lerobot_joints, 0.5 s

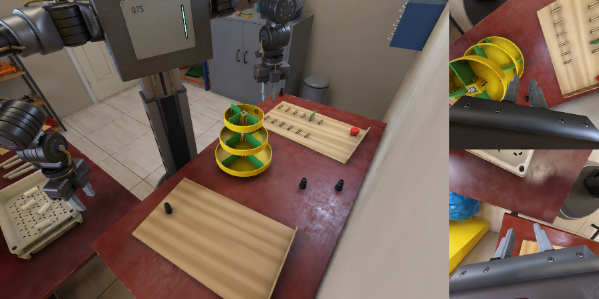R joints 93 63 -119 121 -66 -12 -88, 384 -405 140, 0 0 -100, -81 59 0, 40. L joints 112 42 -120 141 -68 -1 -15, 366 274 252, 1 -1 -100, 34 94 0, 22. Torso joints 791. Base. Camera 938 -217 679, -65 34 -68, 50 87 -5
{"right_j1.pos": 93.1, "right_j2.pos": 62.8, "right_j3.pos": -119.0, "right_j4.pos": 121.4, "right_j5.pos": -66.3, "right_j6.pos": -12.2, "right_j7.pos": -88.4, "right_grip.pos": 36, "left_j1.pos": 112.1, "left_j2.pos": 42.0, "left_j3.pos": -119.8, "left_j4.pos": 141.0, "left_j5.pos": -68.0, "left_j6.pos": -1.1, "left_j7.pos": -15.1, "left_grip.pos": 20, "t1.pos": 790.7, "forward.pos": 0.0, "left.pos": 0.0, "turn_left.pos": 0.0}

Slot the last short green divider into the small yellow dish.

{"right_j1.pos": 93.0, "right_j2.pos": 62.7, "right_j3.pos": -119.1, "right_j4.pos": 121.3, "right_j5.pos": -66.2, "right_j6.pos": -12.4, "right_j7.pos": -88.4, "right_grip.pos": 36, "left_j1.pos": 109.3, "left_j2.pos": 60.4, "left_j3.pos": -126.9, "left_j4.pos": 135.8, "left_j5.pos": -68.7, "left_j6.pos": -7.8, "left_j7.pos": 0.6, "left_grip.pos": 20, "t1.pos": 791.6, "forward.pos": -0.1, "left.pos": 0.1, "turn_left.pos": 0.0}
